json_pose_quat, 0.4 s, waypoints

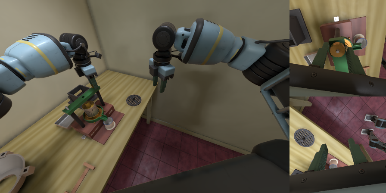R 523 -155 280, 0 0 -100, -95 -30 0, 46. L 658 169 241, 0 -1 -100, -84 -54 0, 40. Base. Head -12 45. Camera 186 -17 572, 69 -15 -71, -21 -98 0
{"right": {"position": [0.523, -0.155, 0.280], "rotation": [0.001, 0.806, -0.592, 0.001], "gripper": 0.046}, "left": {"position": [0.658, 0.169, 0.241], "rotation": [0.001, 0.877, -0.480, 0.003], "gripper": 0.040}, "base": [0.000, 0.000, 0.000], "head": [-0.209, 0.784]}

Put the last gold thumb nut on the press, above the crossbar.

{"left": {"position": [0.657, 0.170, 0.248], "rotation": [0.002, 0.875, -0.484, 0.003]}, "head": [-0.206, 0.784]}
